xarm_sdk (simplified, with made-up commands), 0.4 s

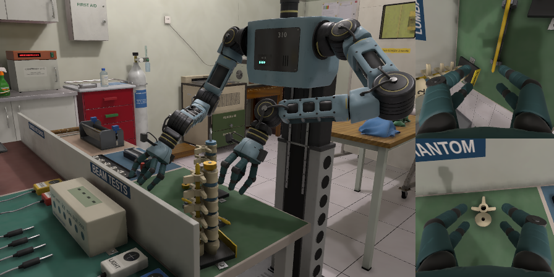R 600 -112 80, 67 -4 -74, -7 -100 0, 57, tips 19 -37 131, 19 36 131, -19 37 131, -19 -37 131. L 470 166 120, 53 -8 -84, -84 -20 -51, 44, tips 19 30 131, 19 -30 131, -19 -30 131, -19 30 131. Base. Camera 1064 781 484, -61 -74 -26, -77 64 0
right.set_servo_cartesian([599.7, -112.1, 80.4, -179.7, -41.9, -4.2])
right.set_gripper_position(433)
right.move_thumb(18.6, -36.6, 130.8)
right.move_index(18.6, 36.5, 131.2)
right.move_middle(-18.6, 36.6, 131.2)
right.move_ring(-18.6, -36.7, 131.3)
left.set_servo_cartesian([470.5, 166.1, 120.0, -149.0, -10.0, -82.6])
left.set_gripper_position(337)
left.move_thumb(18.6, 30.1, 131.0)
left.move_index(18.6, -30.4, 130.9)
left.move_middle(-18.6, -29.8, 130.9)
left.move_ring(-18.6, 29.7, 130.8)
base.move(0.0, 0.0, 0.0)

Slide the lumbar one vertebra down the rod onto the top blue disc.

right.set_servo_cartesian([602.5, -109.1, 78.9, -179.8, -41.8, -5.6])
right.set_gripper_position(437)
right.move_index(18.6, 37.2, 131.3)
right.move_middle(-18.6, 37.0, 131.2)
right.move_ring(-18.6, -37.1, 131.4)
left.set_servo_cartesian([471.0, 193.0, 88.8, -150.0, -0.6, -87.7])
left.set_gripper_position(338)
left.move_thumb(18.6, 30.7, 130.9)
left.move_index(18.6, -30.5, 130.8)
left.move_middle(-18.6, -29.5, 130.8)
left.move_ring(-18.6, 29.2, 130.7)
